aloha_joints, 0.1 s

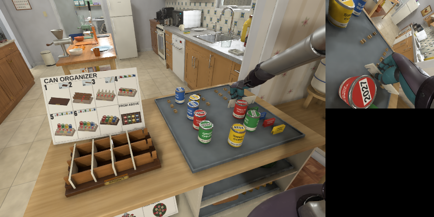R joints 34 38 16 92 13 15 -48, 620 -192 60, 3 -17 -99, 99 15 0, 1, tips 16 38 124, 21 56 126, 4 53 126, -12 50 122, -28 50 109. Torso joints 672. Base. Camera 32 382 528, 79 -22 -57, -30 -95 -5
[0.601, 0.657, 0.274, 1.614, 0.226, 0.262, -0.845, 0.01, 0.016, 0.038, 0.124, 0.021, 0.056, 0.126, 0.004, 0.053, 0.126, -0.012, 0.050, 0.122, -0.028, 0.050, 0.109, 0.672, 0.000, 0.000, 0.000]

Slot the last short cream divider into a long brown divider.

[0.583, 0.593, 0.250, 1.592, 0.222, 0.342, -0.813, 0.00, 0.016, 0.051, 0.120, 0.020, 0.050, 0.124, 0.004, 0.049, 0.124, -0.012, 0.048, 0.121, -0.028, 0.051, 0.109, 0.672, 0.000, 0.000, 0.000]
